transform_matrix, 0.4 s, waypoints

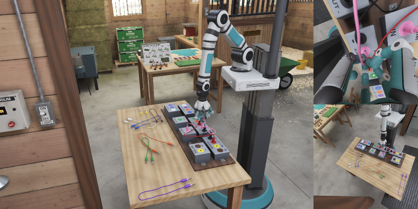R 362 177 104, 0 0 -100, 50 -87 0, 1, tips 0 -12 147, 26 -8 108, 4 5 146, -5 4 145, -26 -8 108. Base. Camera 670 1580 891, 0 -91 -42, -100 3 -5
matrix: 0.866 0.499 -0.004 0.362 0.499 -0.866 -0.001 0.177 -0.004 -0.001 -1.000 0.104; gripper: 0.001; thumb: 0.000 -0.012 0.147; index: 0.026 -0.008 0.108; middle: 0.004 0.005 0.146; ring: -0.005 0.004 0.145; little: -0.026 -0.008 0.108
base: 0.000 0.000 0.000

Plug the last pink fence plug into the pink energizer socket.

matrix: 0.866 0.499 -0.004 0.361 0.499 -0.866 -0.002 0.176 -0.004 -0.001 -1.000 0.090; gripper: 0.000; thumb: 0.000 -0.006 0.146; middle: 0.000 0.003 0.142; ring: -0.001 0.004 0.143; little: -0.025 -0.008 0.109
base: 0.001 0.000 0.000
